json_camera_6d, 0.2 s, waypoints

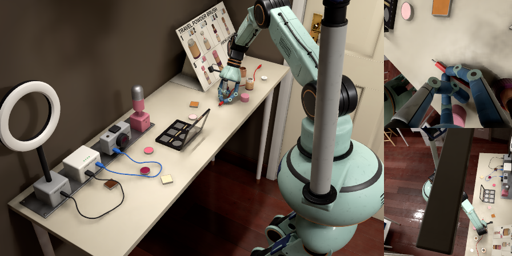R 137 -120 1726, -26 95 20, 47 -6 88, 13, tips 0 28 102, 7 -1 142, -7 -1 142. Base. Camera 1084, 0 -80 -60
{"arm": {"position": [0.137, -0.120, 1.726], "rotation": [-0.847, -0.318, 0.425, 0.465, -0.060, 0.883], "gripper": 0.013, "thumb": [0.000, 0.028, 0.102], "index": [0.007, -0.001, 0.142], "middle": [-0.007, -0.001, 0.142]}, "base": [0.000, 0.000, 0.000]}

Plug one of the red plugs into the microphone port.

{"arm": {"position": [0.137, -0.120, 1.726], "rotation": [-0.847, -0.318, 0.425, 0.465, -0.060, 0.883], "gripper": 0.016, "thumb": [0.000, 0.028, 0.100], "index": [-0.008, -0.005, 0.132], "middle": [0.009, -0.005, 0.132]}, "base": [0.000, 0.000, 0.000]}
